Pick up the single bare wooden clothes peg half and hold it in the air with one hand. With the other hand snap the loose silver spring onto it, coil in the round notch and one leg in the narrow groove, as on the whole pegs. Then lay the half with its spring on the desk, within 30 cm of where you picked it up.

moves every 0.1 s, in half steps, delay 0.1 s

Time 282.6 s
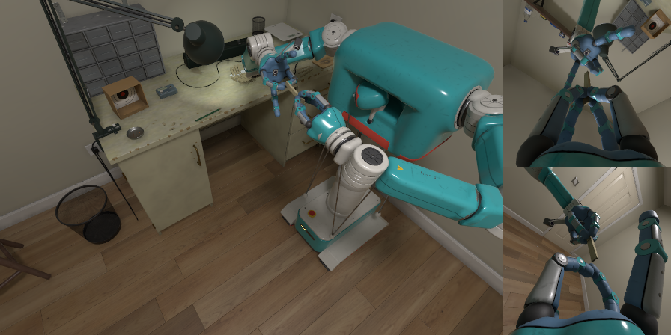C550 R523592399529502404405487471000t500502604i586500616m500507614r413500616e505637507 L531591384448488585483599504003t500508621i505500623m500491623r495500623e628605320

Lt502476481i473497478m502540454r525492481
Lt502476481i473497478m502540454r525492481
Lt502476481i473497478m502540454r525492481
Lt502476481i473497478m502540454r525492481
Lt502476481i473497478m502540454r525492481
Lt502476481i473497478m502540454r525492481
Lt502476481i473497478m502540454r525492481
Lt502476481i473497478m502540454r525492481
Lt502476481i473497478m502540454r525491481
Lt502476481i473497478m502540454r525491481
Lt502476481i473497478m502540454r525491481
Lt502476481i473497478m502540454r525491481
Lt502476481i473497478m502540454r525491481
Lt502476481i473497478m502540454r525491481
Lt503476481i473497478m502540454r525491481
Lt503476481i473497478m502540454r525491481
Lt503476481i473497478m502540454r525491481
Lt503476481i473497478m502540454r525491481
Lt503476481i473497478m502540454r525491481
Lt503476481i473497478m502540454r525491481
Lt503476481i473497478m502540454r525491481
Lt503476481i473497478m502540454r525491481
Lt503476481i473497478m502540454r525491481
Lt503476481i473497478m502540454r525491481
Lt503476481i473497478m502540454r525491481
Lt503476481i473497478m502540454r525491481
Lt503476481i473497478m502540454r525491481
Lt503476481i473497478m502540454r525491481
Lt503476481i473497478m502540454r525491481
Lt503476481i473497478m502540454r525491481
Lt503476481i473497478m502540454r525491481
Lt503476481i473497478m502540454r525491481
Lt503476481i473497478m502540454r525491481
Lt503476481i473497478m502540454r525491481
Lt503476481i473497478m502540454r525491481
Lt503476481i473497478m502540454r525491481
Lt503476481i473497478m502540454r525491481
Lt503476481i473497478m502540454r525491481
Lt503476481i473497478m502540454r525491481
Lt503476481i473497478m502540454r525491481
Lt503476481i473497478m502540454r525491481
Lt503476481i473497479m502540454r525491482
Lt503476481i473497479m502540454r525491482
Lt503476481i473497478m502540453r525491481
Lt503476481i473497478m502540453r525491481
Lt503476481i473497478m502540454r525491481
Lt503476481i473497478m502540454r525491481
Lt503476481i473497478m501540454r525491481
Lt503476481i473497478m501540453r525490481
Lt503476481i473497478m501540453r525490481
Lt503476481i473497478m501540454r525490481
Lt503476481i473497478m501540454r525490481
Lt503476481i473497478m501540454r525490481
Lt503476481i473497478m501540453r525490481
Lt503476481i473497478m501540453r525490481
Lt503476481i473497478m501540453r525490481
Lt503476481i473497478m501540454r525490481
Lt503476481i473497478m501540454r525490481
Lt503476481i473497478m501540454r525490481
Lt503476481i473497478m501540453r525490481
Lt503476481i473497478m501540453r525490481
Lt503476481i473497478m501540453r525490481
Lt503476481i473497478m501540454r525490481
Lt503476481i473497478m501540454r525490481
Lt503476482i473497479m501540454r525490482
Lt503476481i473497478m501540453r525490481
Lt503476481i473497478m501540453r525490481
Lt503476481i473497478m501540453r525490481
Lt503476481i473497479m501540454r525490482
Lt503476481i473497479m501540454r525490482
Lt503476481i473497478m501540453r525490481
Lt503476481i473497478m501540453r525490481
Lt503476481i473497478m501540453r525490481
Lt503476481i473497479m501540454r525490482
Lt503476481i473497479m501540454r525490482
Lt503476481i473497478m501540453r525490481
Lt503476481i473497478m501540453r525490481
Lt503476481i473497478m501540453r525490481
Lt503476481i473497479m501540454r525490482
Lt503476481i473497479m501540454r525490482
Lt503476481i473497479m501540454r525490482
Lt503476481i473497478m501540453r525490481
Lt503476481i473497478m501540453r525490481
Lt503476481i473497478m501540453r525490481
Lt503476481i473497479m501540454r525490482
Lt503476481i473497479m501540454r525490482
Lt503476481i473497479m501540454r525490482
Lt503476481i473497478m501540453r525490481
Lt503476481i473497478m501540453r525490481
Lt503476481i473497479m501540454r525490482
Lt503476481i473497479m501540454r525490482
Lt503476481i473497479m501540454r525490482
Lt503476481i473497478m501540453r525490481
Lt503476481i473497478m501540453r525490481
Lt503476481i473497479m501540454r525490482
Lt503476481i473497479m501540454r525490482
Lt503476481i473497479m501540454r525490482
Lt503476481i473497479m501540453r525490481
Lt503476481i473497479m501540453r525490481
Lt503476481i473497479m501540454r525490482
Lt503476481i473497479m501540454r525490482
Lt503476481i473497479m501540454r525490482
Lt503476481i473497479m501540453r525490481
Lt503476481i473497479m501540453r525490481
Lt503476481i473497479m501540454r525490482
Lt503476481i473497479m501540454r525490482
Lt503476481i473497479m501540454r525490482
Lt503476481i473497479m501540453r525490481
Lt503476481i473497479m501540453r525490481
Lt503476481i473497479m501540454r525490482
Lt503476481i473497479m501540454r525490482
Lt503476481i473497479m501540454r525490482
Lt503476481i473497479m501540453r525490481
Lt503476481i473497479m501540453r525490481
Lt503476481i473497479m501540454r525490482
Lt503476481i473497479m501540454r525490482
Lt503476481i473497479m501540454r525490482
Lt503476481i473497479m501540453r525490481
Lt503476481i473497479m501540453r525490481
Lt503476481i473497479m501540454r525490482
Lt503476481i473497479m501540454r525490482
Lt503476481i473497479m501540454r525490482
Lt503476481i473497479m501540453r525490481
Lt503476481i473497479m501540453r525490481
Lt503476481i473497479m501540454r525490482
Lt503476481i473497479m501540454r525490482
Lt503476481i473497479m501540454r525490482
Lt503476481i473497479m501540453r525490481
Lt503476481i473497479m501540453r525490481
Lt503476481i473497479m501540454r525490482
Lt503476481i473497479m501540454r525490482
Lt503476481i473497479m501540454r525490482
Lt503476481i473497479m501540453r525490481
Lt503476481i473497479m501540453r525490481
Lt503476481i473497479m501540454r525490482
Lt503476481i473497479m501540454r525490482
Lt503476481i473497479m501540454r525490482
Lt503476481i473497479m501540453r525490481
Lt503476481i473497479m501540453r525490481
Lt503476481i473497479m501540454r525490482
Lt503476481i473497479m501540454r525490482
Lt503476481i473497479m501540454r525490482
Lt503476481i473497479m501540453r525490481
Lt503476481i473497479m501540453r525490481
Lt503476481i473497479m501540454r525490482
Lt503476481i473497479m501540454r525490481
Lt503476481i473497479m501540454r525490482
Lt503476481i473497479m501540453r525490481
Lt503476481i473497479m501540453r525490481
Lt503476481i473497479m501540454r525490482
Lt503476481i473497479m501540454r525490481
Lt503476481i473497479m501540454r525490482
Lt503476481i473497479m501540453r525490481
Lt503476481i473497479m501540453r525490481
Lt503476481i473497479m501540454r525490482
Lt503476481i473497479m501540454r525490481
Lt503476481i473497479m501540454r525490482
Lt503476481i473497479m501540453r525490481
Lt503476481i473497479m501540453r525490481
Lt503476481i473497479m501540454r525490482
Lt503476481i473497479m501540454r525490481
Lt503476481i473497479m501540454r525490482
Lt503476481i473497479m501540453r525490481
Lt503476481i473497479m501540453r525490481
Lt503476481i473497479m501540454r525490482
Lt503476481i473497479m501540454r525490481
Lt503476481i473497479m501540454r525490481
Lt503476481i473497479m501540453r525490481
Lt503476481i473497479m501540453r525490481
Lt503476481i473497479m501540454r525490481
Lt503476481i473497479m501540454r525490481
Lt503476481i473497479m501540454r525490481
Lt503476481i473497479m501540453r525490481
Lt503476481i473497479m501540453r525490481
Lt503476481i473497479m501540454r525490481
Lt503476481i473497479m501540454r525490481
Lr524500481
Li474500479m500539453
hold
Lt500477480
Lm500539455r524500482
hold
Lt500477481
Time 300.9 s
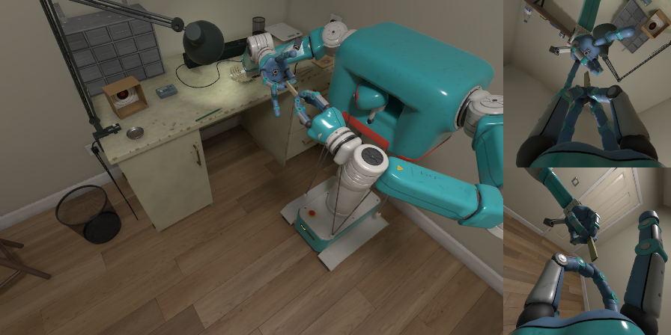C550 R523592399529502404405487471000t500502604i586500616m500507614r413500616e505637507 L531591384448488585483599504003t500508621i505500622m500491623r495500623e628605320

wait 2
Lm500539454
hold
Lt503476482i473497479m501539455r525490482
Lt503476482i473497479m501539455r525490482
Lt503476482i473497479m501539455r525490482
Lt503476481i473497479m501540453r525490481
Lt503476481i473497479r525490481
Lt503476481i473497479m501539454r525490481
Lt503476481i473497479r525490481
Lt503476481i473497479m501539454r525490481
Lt503476481i473497479r525490481
Lt503476481i473497479r525490481
Lt503476481i473497479r525490481
Lt503476481i473497479r525490481
Lt503476482i473497479r525490482
Lt503476482i473497479r525490482
Lt503476481i473497479r525490481
Lt503476481i473497479r525490481
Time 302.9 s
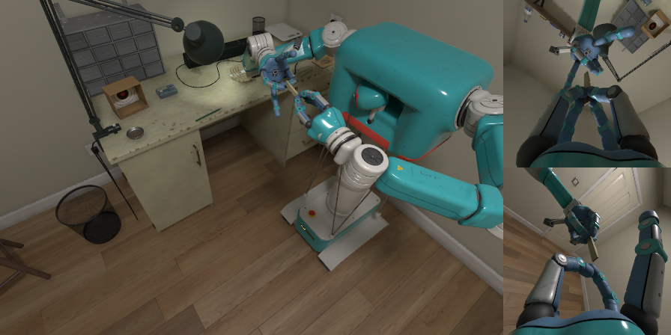C550 R523592399529502404405487471000t500502604i586500616m500507614r413500616e505637507 L531591384448488585483599504003t500508621i505500623m500492623r495500623e628605320

Lt503476481i473497479m501540453r525490481
Lt503476481i473497479r525490481
Lt503476481i473497479m501539454r525490481
Lt503476481i473497479m501539454r525490481
Lt503476481i473497479r525490481
Lt503476481i473497479m501540453r525490481
Lt503476481i473497479r525490481
Lt503476481i473497479m501540453r525490481
Lt503476481i473497479m501539454r525490481
Lt503476481i473497479r525490481
Lr524500482
Lm500539453
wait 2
Lm500538455
hold
Lm500539454
Lm500539453
Lt503476481i473497479r525490482
Lt503475481i473497479m501539454r525490482
Lt503475481i473497479m501539455r525490482
Lt503475481i473497479r525490482
Lt503476481i473497479r525490482
Lt503476481i473497479m501539454r525490481
Lt503476481i473497479r525490481
Lt503476481i473497479m501539454r525490481
Lt503476481i473497479r525490482
Lt503476481i473497479r525490482
Lt503476481i473497479r525490482
Lt503476481i473497479r525490482
Lt503476481i473497479r525490482
Lt503476481i473497479r525490482
Lt503475481i473497479r525490482
Lt503475481i473497479r525490482
Lt503476481i473497479r525490482
Lt503475481i473497479r525490482
Lt503475481i473497479r525490482
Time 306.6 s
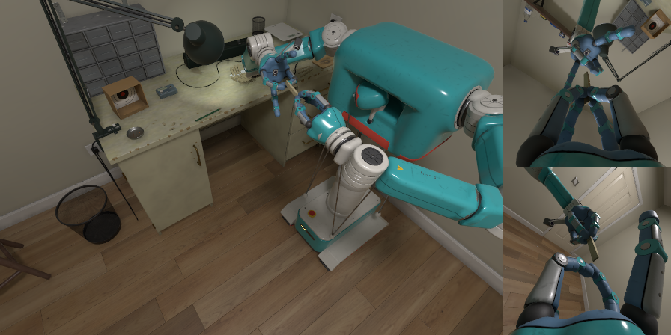C550 R523592399529502404405487471000t500502604i586500616m500507614r413500616e505637507 L531591384448488585483599504003t500508622i505500623m500492622r495500623e628605320

Lt503475481i473497479m501540453r525490482
Lt503475481i473497479r525490482
Lt503475481i473498479r525490482
Lt503475480i473498479r525490481
Lt503475480i473498479r525490481
Lt503475481i473498479m501540453r525490482
Lt503475480i473498479r525490481
Lt503475480i473498479m501540453r525490481
Lt503475480i473498479m501540453r525490481
Lt503475481i473498479m501540453r525490482
Lt503475481i473498479m501540453r525490482
Lt503475480i473498479m501540453r525490481
Lt503475480i473498479m501540453r525490481
Lt503475480i473498479m501540453r525490482
Lt503475480i473498479m501540453r525490482
Lt503475480i473498479r525490481
Lt503475480i473498479m501540453r525490481
Lt503475480i473498479m501540453r525490481
Lt503475480i473498479m501540453r525490482
Lt503475480i473498479m501540453r525490482
Lt503475480i473498479m501540453r525490481
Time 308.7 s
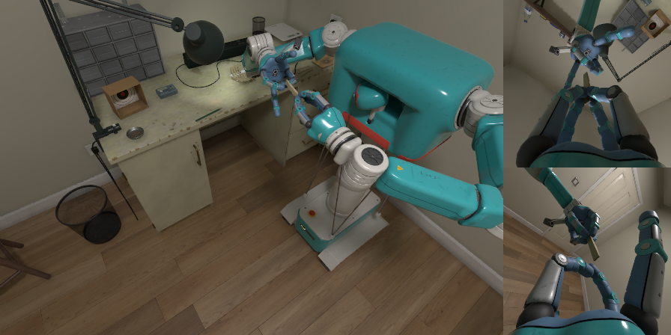C550 R523592399529502404405487471000t500502604i586500616m500507614r413500616e505637507 L531591384448488585483599504003t500509622i505500623m500492622r495500623e628605320

Lt503475480i473498479m501540453r525490481
Lt503475480i473498479m501540453r525490482
Lt503475480i473498479m501540453r525490482
Lt503475480i473498479m501540453r525490481
Lt503475480i473498479m501540453r525490482
Lt503475480i473498479m501540453r525490482
Lt503475480i473498479m501540453r525490482
Lt503475480i473498479m501540453r525490481
Lt503475480i473498479m501540453r525490481
Lt503475480i473498479m501540453r525490482
Lt503475480i473498479m501540453r525490482
Lt503475480i473498479m501540453r525490481
Lt503475480i473498479m501540453r525490481
Lt503475480i473498479m501540453r525490482
Lt503475480i473498479m501540453r525490482
Lt503475480i473498479m501540453r525490482
Lt503475480i473498479m501540453r525490481
Lt503475480i473498479m501540453r525490482
Lt503475480i473498479m501540453r524490482
Lt503475480i473498479m501540453r525490482
Lt503475480i473498479m501540453r525490482
Rm500494495 Lt503475480i473498479m501540453r525490482
Rt500487513i498500501m500503502r503500501 Lt503475480i473498479m501540453r524490482
Rt500467521i493500504m500526512r507500504 Lt503475480i473498479m501540453r525490482
Rt500443522i489500506m500552511r511500506 Lt503475480i473498479m501540453r525490482
Rt500439509i488500506m500555507r511500506 Lt503475480i473498479m501540453r525490482
Rt500460501m500541500 Lt503475480i473498479m501540453r525490482
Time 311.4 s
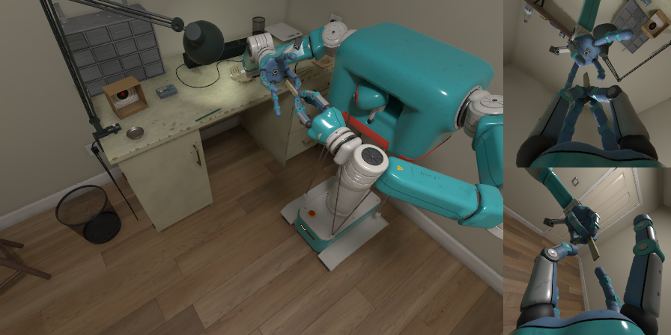C550 R523592399529502404405487471081t500452628i578500621m500547628r422500621e505637507 L531591384448488585483599504003t500508622i505500623m500492622r495500623e628605320

Rt500476495m500526495 Lt503475480i473498479m501540453r525490482
Rt500489497 Lt503475480i473498479m501540453r525490482
Lm500539453r524500482
Rt500503500i494500501m500497499r506500501 L503498501t503475480i473498479m501540453r525490482
R501500504501498504500t500512500i487500501m500489500r513500501 L503502503t503475480i473498479m501540453r525490482
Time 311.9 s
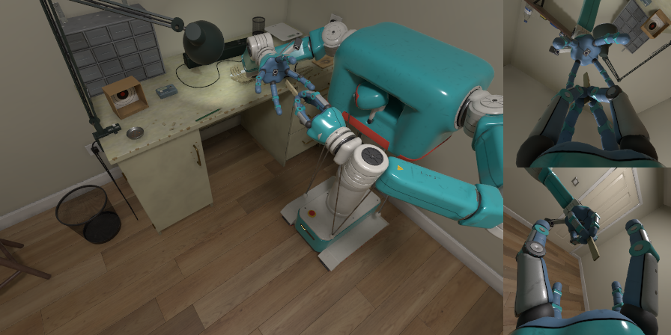C550 R523592399529502404405487471126t500428623i572500623m500571623r428500623e505637507 L531591384448488585483599504003t500509622i505500623m500492622r495500623e628605320

R502504506505496509500m500489500 L504508505498498501500t503475479i473498479m501540453r525490481
R505510507509492514500t500510499i489500499m500489499r511500499 L505516507495498504500t503474479i473498479m501540453r525490481
R505516509511488519500t500506499i490500499m500490499r510500499 L508524510495496504500t503475479i473498479m501539453r525490481
R506522511514486527500t500505500i490500500m500489500r510500500 L509532512493496505500t503475480i473498479m501539454r525490482
R507526512518486532500t500505500i488500500m500488500r512500500 L509540514491494505500t503475480i473498479m501539454r525490482
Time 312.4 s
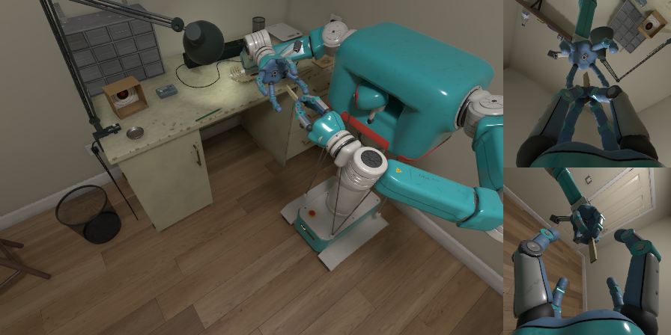C550 R524597401535515408411476462097t500444623i554500623m500554623r446500623e504634507 L532597386446490584480598499003t500508622i505500623m500492622r495500623e630609319

R509530514519484535500t500506500i488500500m500488500r512500500 L512544515491494505500t503475479i473498479m501539453r525490481
R512532515520484537500t500507500i489500500m500488500r511500500 L512546515491494505500t503475479i473498479m501539453r525490481
R512534515521486539500t500508500i488500500m500488500r512500500 L512546515489494506500t503475479i473498479m501539453r525490481
R511534513521486539500t500509500i488500500m500488500r512500500 L511544517489496506500t503475479i473498479m501539454r525490481
R513534512520486537500t500509500i488500500m500488500r512500500 L510546516491496505500t503475480i473498479m501539455r525490482
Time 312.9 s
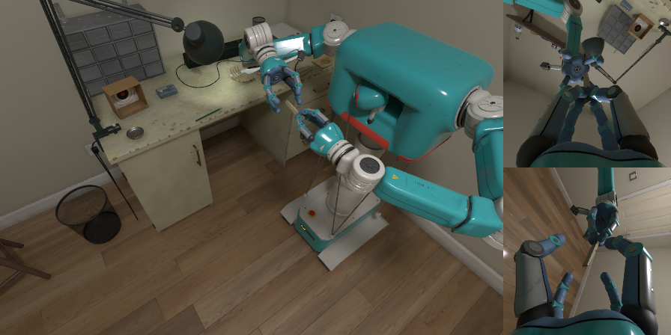C550 R527607404537546419430457444070t500454623i538500623m500537623r462500623e502625507 L535610390442494581475596489003t500508621i505500623m500492622r495500623e632615318

R513536512520488537500t500510500i488500500m500488500r512500500 L510546516491494503500t503475480i473498479m501539455r525490482
R515538512519490540500t500512500i487500500m500488500r513500500 L513546517491494503500t503475480i473498479m501539455r525490481
R517538511519490540500t500512500i492500500m500495500r511500500 L513546517489494506500t503475479i473498479m501540453r525490481
R517538511519490540500t500512500i494500500m500494500r506500500 L511546517489496506500t503475480i473499480m501539454r525490482
R516538509517492541500t500512500i496500500m500496500r504500500 L511546517491496505500t503475480i473499479m501539455r525490482
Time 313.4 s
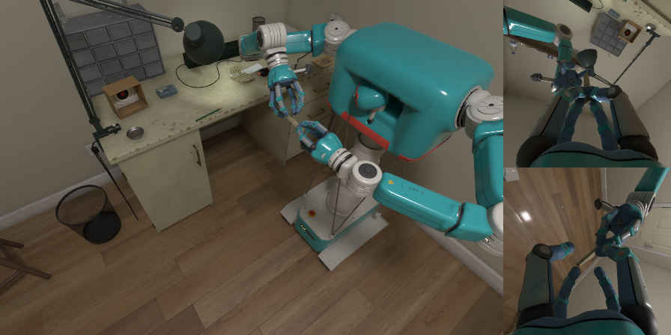C550 R530618407524569432452448430043t500469623i524500624m500525623r477500624e501619505 L537623393439498579472594480003t500508621i505500623m500492622r495500623e634621318

R518540508517494541500t500503499i493500498m500493498r506500498 L510546516491494503500t503475480i473499479m501539455r525490482
R521542509516494539500t500507497i486500494m500485494r514500494 L510546516491494503500t503475480i473499479m501539454r525490481
R520542508516494539500t500502499i497500499m500497499r503500499 L510546516489496504500t503475480i473499479m501539455r525490482
R519540506516496539500t500508498i492500497m500492497r508500497 L511546517489496504500t503475480i473499479m501539454r525490482
R521540505516498539500t500500502i507500503m500507503r493500503 L510544516491496503500t503475480i473499479m501539454r525490482
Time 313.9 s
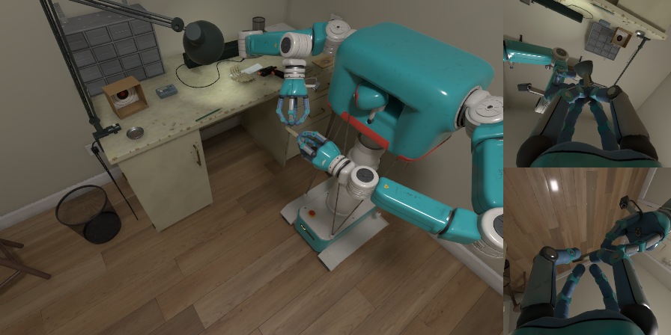C550 R535632410496584447479447418022t500479622i514500621m500514621r486500621e501611496 L540638398435503576469590469003t500508621i505500623m500492622r495500623e636630320

R521538505513498536500t500501500i499500500m500499500r501500500 L509542514491496503500t503475480i473499479m501539455r525490482
R517532505511498530500t500498502i507500503m500507503r493500503 L509534512492496503500t503475480i473499479m501539454r525490482
R514526503509500524500 L508526510494498502500t503475480i473499479m501539454r525490482
R511518502506500517500 L505518509496498501500t503475480i473499479m501539455r525490482
R508510504504500511500 L504510505t503475480i473499479m501539454r525490482
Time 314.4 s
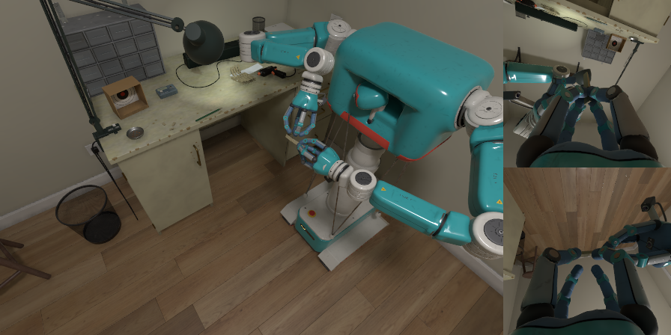C550 R538641410474586455493452413026t500479623i519500623m500519623r481500623e502609487 L542647400433506574467587463003t500508621i505500623m500492622r495500623e637635321

L501502504498500501500t503475480i473499479m501539454r525490482
Ri501500500r499500500 Lt503475480i473499479m501539455r525490482
Lt503475480i473499479m501539454r525490482
Lt503475480i473499479m501539454r525490482
Lt503475480i473499479m501539455r525490482
Lt503475480i473499479m501539454r525490482
Lt503475480i473499479m501539454r525490482
Lt503475480i473499479m501539455r525490482
R502498499t500501499i498500499m500499499r502500499 Lt503475480i473499479m501539454r525490482
R502504493505502502500t500506498i492500497m500492497r508500497 Lt503475480i473499479m501539454r525490482
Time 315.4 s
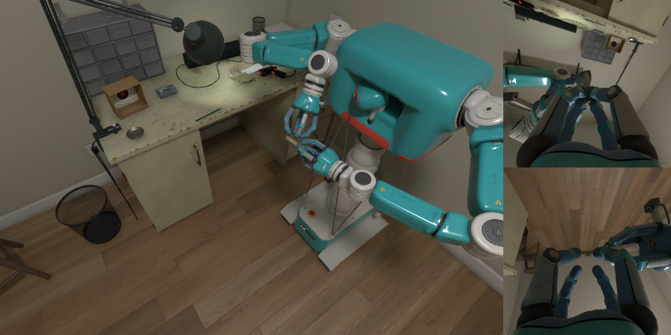C550 R538642411472585456494453412028t500479623i521500623m500520623r479500623e503609485 L542648401433506574467587462003t500508621i505500623m500492622r495500623e637636321

R500510489508504505500t500502500i499500500m500499500r501500500 Lt503475480i473499479m501539455r525490482
R498514490t500506498i492500497m500492497r508500497 Lt503475480i473499479m501539454r525490482
R495516491t500510495i485500493m500485493r515500493 Lt503475480i473499479m501539454r525490482
R496514495t500503499i496500499m500496499r504500499 Lt503475480i473499479m501539455r525490482
R499508496t500496502i505500503m500505503r495500503 Lt503475480i473499479m501539454r525490482
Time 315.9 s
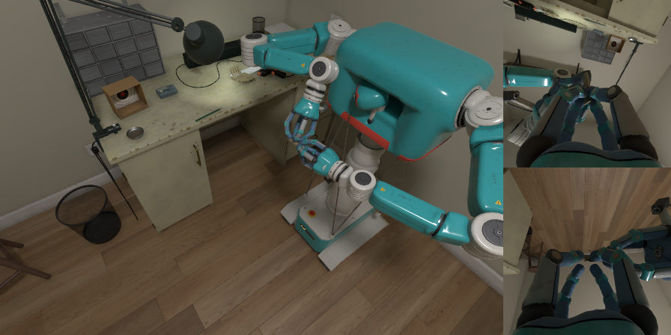C550 R537645408469586460494456410013t500486621i513500620m500512620r488500620e504610481 L542648401433506574467587462003t500508621i505500623m500492622r495500623e637636321

Ri508500504m500509504r491500504 Lt503473478i471499476m501540451r527491479
Ri509500504m500509504r491500504 Lt503471475i467499471m501541446r531491474
Ri504500501m500504501r496500501 Lt503475480i473499479m501539455r524490482
Ri501500500m500501500r499500500 Lt503475480i473499479m502538458r524490482
Rt500504500i493500499m500494499r506500499 Lt503475480i473499479m502539457r525490482
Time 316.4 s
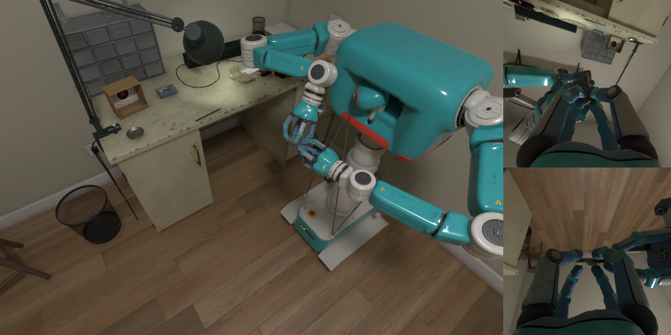C550 R537646408469586460494456410023t500482623i519500624m500519624r481500624e504611481 L542648401433506574467587462003t500508621i505500623m500492622r495500623e637636321

Ri494500500 Lt503475480i473499479m501540454r525490482
Rt500505500i494500500m500495500r505500500 Lt503475480i473499479m501540454r525490482
Rt500504500i494500500m500495500r505500500 Lt503475480i473499479m501540454r525490482
Rt500504500i494500499m500495500r505500500 Lt503475480i473499479m501539454r525490482
Rt500504500i494500499m500495500r505500500 Lt503475480i473499479m501539454r525490482
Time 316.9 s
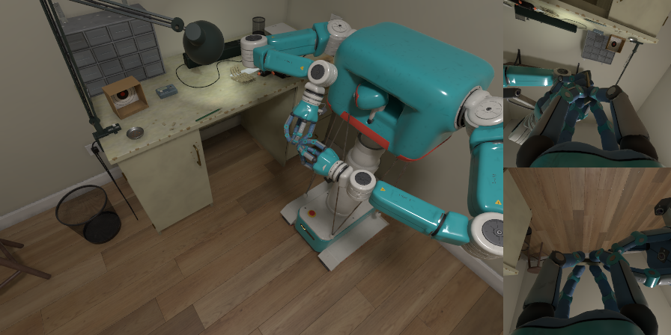C550 R537646408469586460494456410012t500488623i512500624m500513623r487500623e504611481 L542648401433506574467587462003t500508622i505500623m500492622r495500623e637636321

Rt500503498i494500497m500495497r505500497 Lt503475480i473499479m501539454r525490482
Rt500508495i486500492m500487492r514500492 Lt503475480i473499479m501540454r525490482
Rt500513492i479500486m500479486r521500486 Lt503475480i473499479m501540454r525490482
Rt500514491i478500484m500478485r522500485 Lt503474480i473499479m501539454r525490482
Rt500513492i478500485m500480487r520500486 Lt503474479i473499478m501539453r525490481
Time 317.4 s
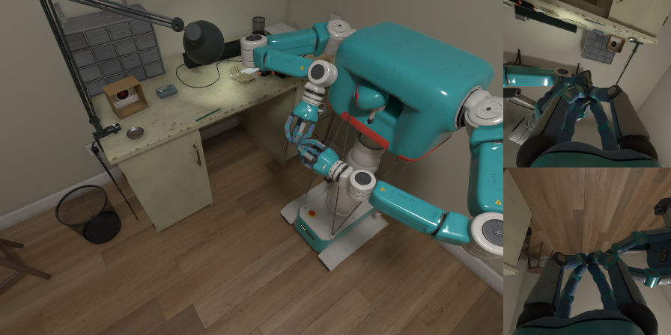C550 R537646408469586460494456410006t500490622i509500623m500510622r490500622e504611481 L542648401433506574467587462003t500509622i506500623m500492622r494500623e637636321

Ri479500486r520500487 Lt503474479i472499478m501539454r526490480
Lt503474479i472499478m501539454r526490480
Lt503474479i473499478m501539454r526490480
Lt503474479i473499478m501539454r526490480
Lt503474479i473499478m501539454r526490480
Lt503474479i473499478m501539454r526490480
Rt500508496i485500491m500486492r514500492 Lt503474479i473499479m501539454r526490480
Rt500509495i484500490r515500491 Lt503473477i471499476m501540451r528491477
Rt500510494i482500489m500483490r517500490 Lt503470474i467499471m501541446r532492473
Rt500512493i480500487m500481488r519500488 Lt503468470i464499465m501542440r536493467
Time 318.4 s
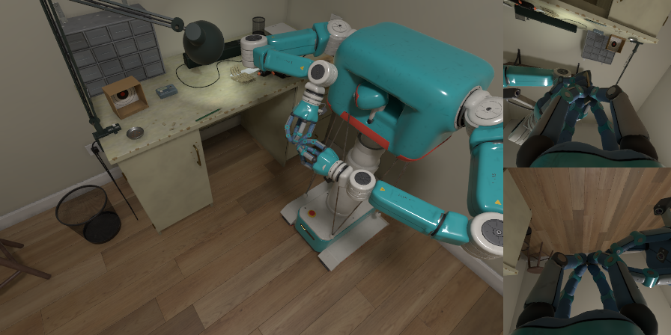C550 R537646408469586460494456410007t500490622i509500623m500510622r490500622e504611481 L542648401433506574467587463003t500509622i505500623m500492622r494500623e637636321

R501498502t500513492i479500486m500480487r520500487 Lt502475479i471499476m501538459r530495476
Lt500492495i490500495m501514491r510498495
Lt500501500i501500500m500499500r499500500
Lt500502500i502500500m500498500r498500500
Lt500503500i503500499m500497499r497500499
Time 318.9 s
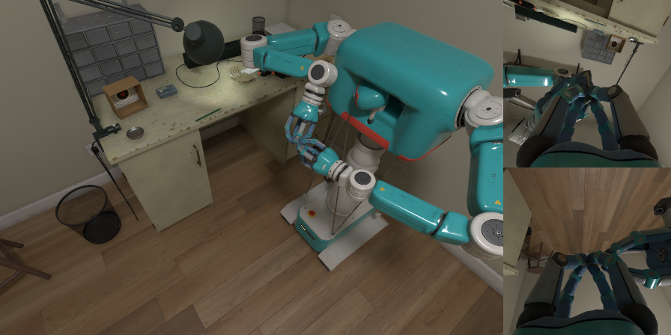C550 R537647408469586460494456410006t500491622i509500622m500510622r490500622e504611481 L542648401433506574467587463007t500510622i507500623m500490623r492500624e637636321

Lt500504500i505500499m500497499r496500499
Lt500511500i514500499m500490499r486500498
Rt500510494i482500489m500484490r517500489 Lt500508501m500491501r487500499
Rt500508496i485500492m500487493r514500492 Li510500501m500493501r491500500
Li504500501
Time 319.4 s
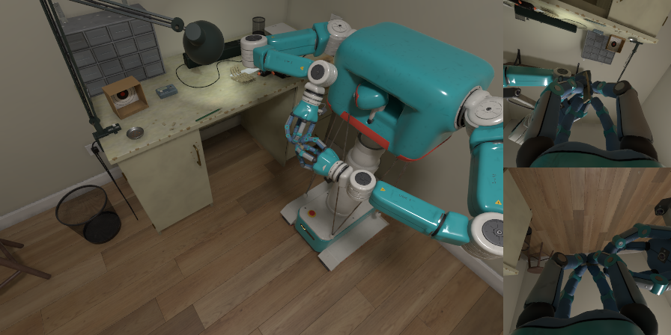C550 R537647408469586460494456410006t500490622i509500623m500510622r490500622e504611481 L542648401433506574467587462026t500520623i520500622m500481623r480500622e637636321

Ri485500491
hold
R501498502
R495498508
R485500518
R478502532
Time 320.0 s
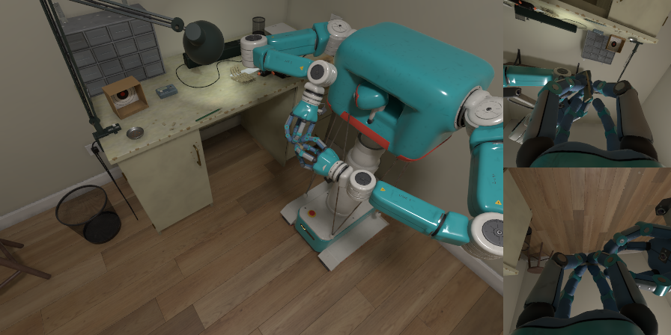C550 R536647409469586460494456410007t500490622i509500623m500510622r490500622e503611484 L542648401433506574467587462027t500521623i521500623m500480623r479500623e637636321

R471506543499504498500
R468508552501512491500
R466512564503522484500
R459514581503530480500
R455516598502534478500e499500618
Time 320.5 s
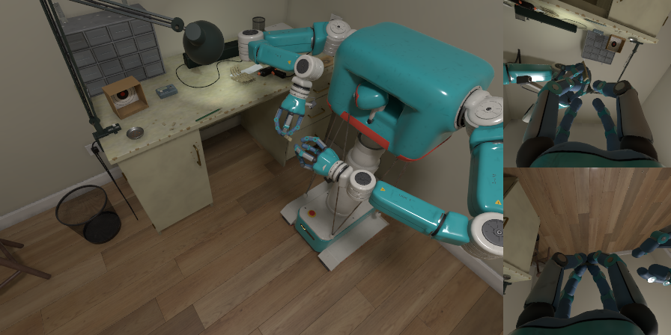C550 R527650423472589464479458412007t500490622i509500623m500510622r490500622e500613504 L542648401433506574467587463027t500521623i521500623m500480623r479500623e637636321

R454518606503534480500e508492631
R455518608504532482500e521486637
R455516608502530482500
R454516606503530484500
R454518606505530485500
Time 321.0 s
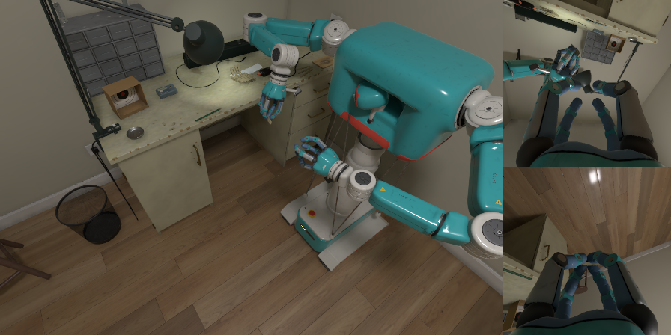C550 R514655453480594473446466423006t500490622i509500623m500510622r490500622e509608541 L542648401433506574467587462027t500521623i521500623m500480623r479500623e637636321

R453518605505530485500
R453518605503530486500
R451520605504532488500
R451522603505532490500
R450524602504532488500
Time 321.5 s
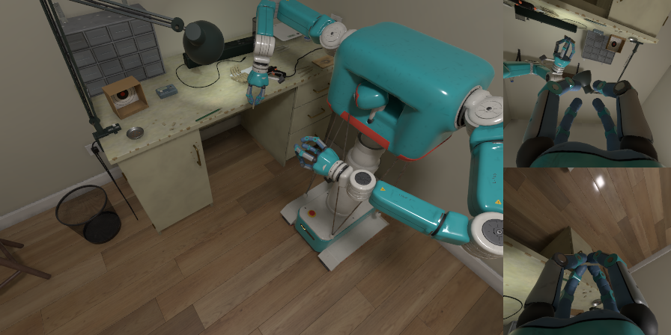C550 R501661482486597482422478442006t500490622i509500623m500510622r490500622e527592562 L542648401433506574467587462027t500521623i521500623m500480623r479500623e637636321

R448526602504532488500
R445528599507534489500
R442532598507536489500
R442536592507538489500
R439542589507542491500
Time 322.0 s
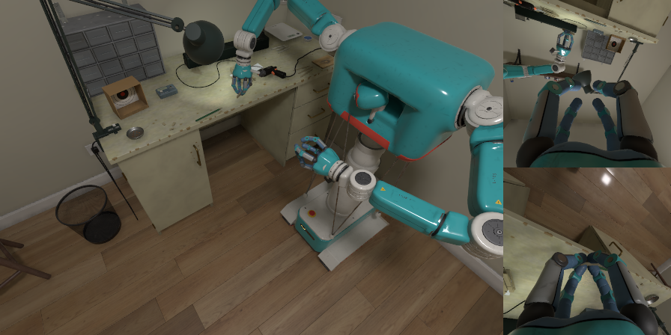C550 R486670510492599490405490470006t500490622i509500623m500510622r490500622e533587565 L542648401433506574467587462027t500521623i521500623m500480623r479500623e637636321

R436546581507544491500t500510494i484499490m501486492r515499491
R437548566509544490500i484499490m501486492r515499491
R441550549508540493500i484499490m501486492r515499491
R452542532507534495500i483499489m501485491r516499490
R466530519506526498500
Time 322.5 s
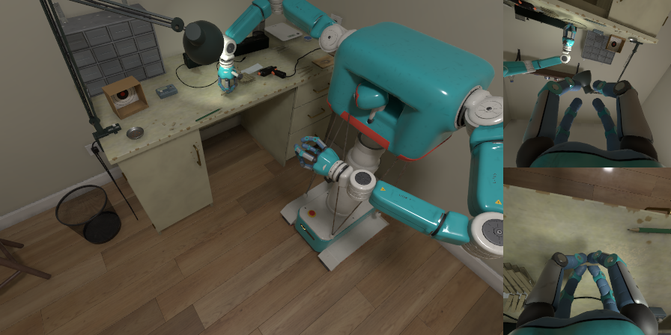C550 R471683527499600497400499505006t500490622i509500623m500510622r490500622e527597563 L542648401433506574467587462027t500521623i521500623m500480623r479500623e637636321

R483514506504514499500
hold
hold
hold
hold
hold
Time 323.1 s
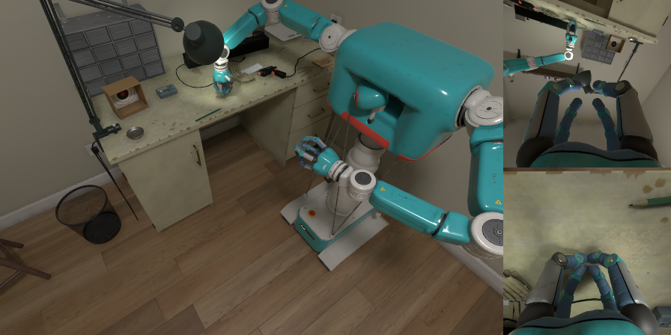C550 R467687529500600500401500517006t500490622i509500623m500510622r490500622e524603562 L542648401433506574467587462027t500521623i521500623m500480623r479500623e637636321

R498498501i483499489m501485491r516499490
Ri483499489m501485491r516499490
Ri483499489m501485491r516499490
Ri483499489m501485491r516499490
Ri483499489m501485491r516499490
Ri483499489m501485491r516499490
R502502499i483499489m501485491r516499490
R503506501i483499489m501485491r516499490
R501508502i483499489m501485491r516499490
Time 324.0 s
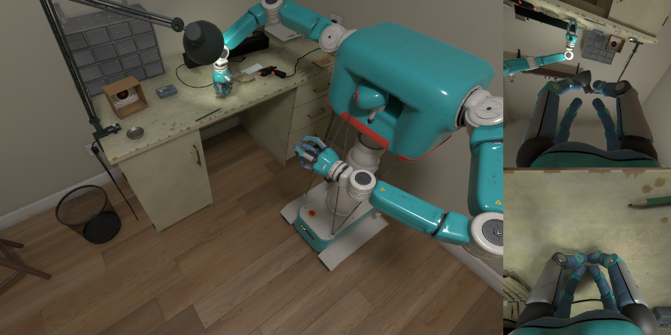C550 R466688529500600500401500517006t500490622i509500623m500510622r490500622e524603561 L542648401433506574467587462027t500521623i521500623m500480623r479500623e637636321

R501508502i483499489m501485491r516499490
R502506499i483499489m501485491r516499490
R500504500i483499489m501485491r516499490e496498495
R501502502i483499489m501485491r516499490
R501500502i483499490m501485492r516499490
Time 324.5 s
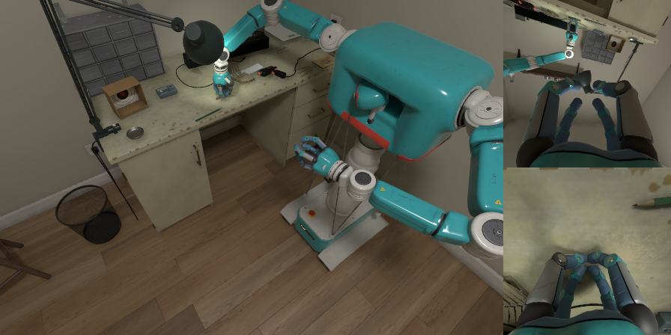C550 R466690529500600500401500517006t500490622i509500623m500510622r490500622e523604561 L542648401433506574467587462027t500521623i521500623m500480623r479500623e637636321

R503502501i483499490m501485492r516499490
R502504499i483499489m501485491r516499490
R500498500t500511493i483499489m501485491r517499489
Ri481499488m501483489r518499488
Rt500512493i481499488m501483490r518499488
Ri481499488m501483490r518499488
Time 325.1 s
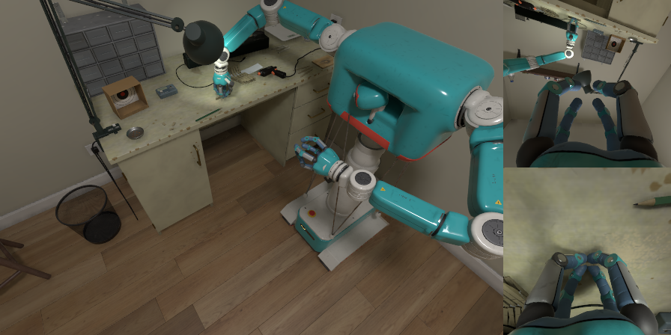C550 R466691529500600500401500517006t500491622i509500622m500510622r490500622e523604561 L542648401433506574467587462027t500521623i521500623m500480623r479500623e637636321

Ri481499488m501483490r518499489
Ri481499488m501483490r518499489
Rt500510494i483499490m501485491r516499490
Rt500505497i492499496m501493496r508499496
Rt500499500i501500500m500501500r499500500
R503496501t500498500i502500500m500502500r498500500
Rt500497500i503500500m500503500r497500500
R500498500t500497500i503500500m500503500r497500500
R500498500t500493500i508500500m500506500r493500500
Rt500493501i509500500m500507500r493500500
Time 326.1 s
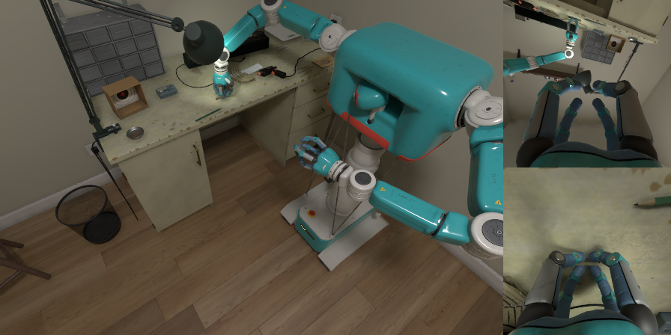C550 R466690529500600500401500517014t500486622i513500623m500514623r486500623e523604561 L542648401433506574467587462027t500521623i521500623m500480623r479500623e637636321

Rm500505500r495500500
Ri503500500
hold
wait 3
R500494500
R500488500
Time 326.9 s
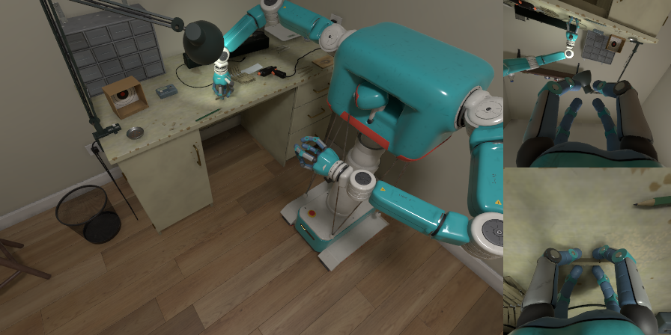C550 R466690529500600500401500517026t500480623i520500623m500520623r481500623e523604561 L542648401433506574467587462027t500521623i521500623m500480623r479500623e637636321

R503480501
R503470501
R500462500
R500462500
R501470502
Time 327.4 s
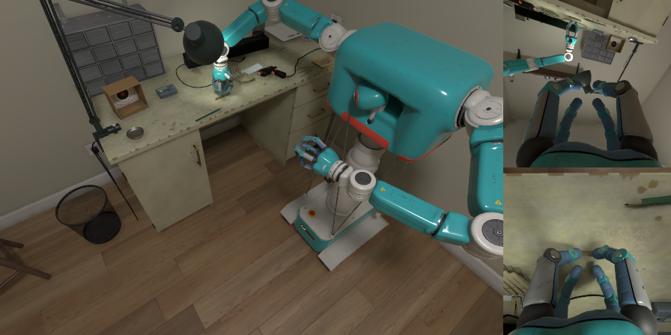C550 R466684529500600500401500517026t500480623i520500623m500520623r481500623e524601561 L542648401433506574467587462027t500521623i521500623m500480623r479500623e637636321

R501480502
hold
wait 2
Rt500496502i506500503m500504502r493500502
Rt500481505i522500506m500519505r472500505
Rt500463504i554500499m500538504r449500501
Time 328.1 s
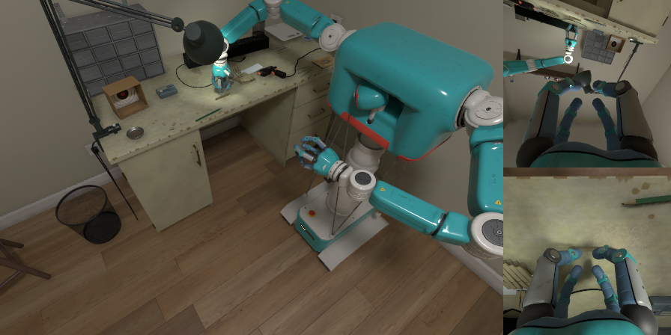C550 R466680530500600500401500517030t500478624i522500624m500521624r478500624e525599562 L542648401433506574467587462027t500521623i521500623m500480623r479500623e637636321

Rt500454499i568500485m500546500r435500487
Rt500464495i550500485m500538496r447500482
hold
Ri511500493r485500490
Ri507500495r494500495
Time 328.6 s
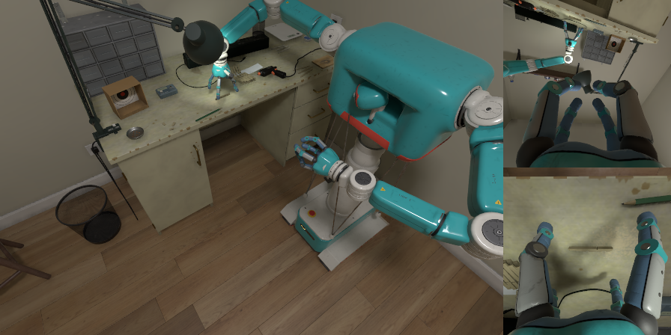C550 R466681529500600500401500517126t500429624i588500615m500570624r408500612e525599562 L542648401433506574467587462027t500521623i521500623m500480623r479500623e637636321

Rt500501500i508500494m500500499
R502498499t500513500i505500496m500491499
R501498497500502500500m500489499
R500498496500504500500t500511500m500489500
R497498492501508502500t500507500m500489500
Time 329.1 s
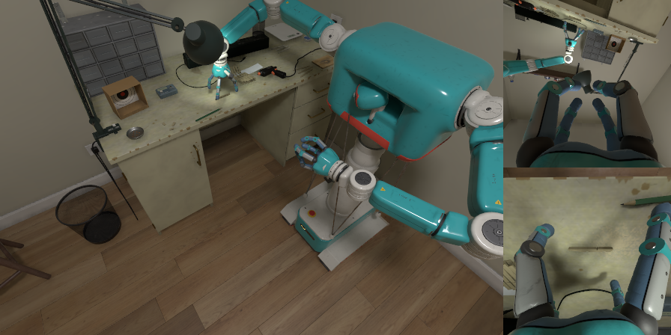C550 R466681529500600500402500518110t500439624i596500609m500563623r404500609e525599562 L542648401433506574467587462027t500521623i521500623m500480623r479500623e637636321

R497500491501510502500t500505500m500488500
R497502486500512500500t500505500m500489500
R496502484500516500500t500505500m500489500
R498502482500518500500t500506499m500488497
R497502480500520500500t500507500m500488495
